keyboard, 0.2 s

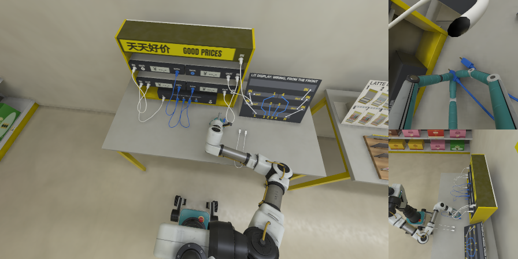R 165 931 562, 22 63 74, -18 77 -61, 7, tips 0 -6 198, 13 5 199, -9 4 199. Base. Camera 960, 0 89 46, 100 0 0

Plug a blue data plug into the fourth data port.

> x7 thumb 0 -2 1 index -1 0 -1
